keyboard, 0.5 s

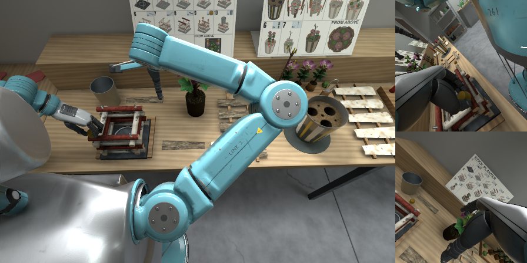R -112 453 450, 0 100 1, -2 0 100, 96, tips 15 -12 123, 24 106 124, 6 106 125. L -372 608 357, 0 100 0, -100 0 -3, 19, tips 16 -28 124, 23 -61 125, 7 -64 125. Base. Camera 787, 0 86 51, 100 1 0

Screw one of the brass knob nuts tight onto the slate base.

L> f1 w6 x15
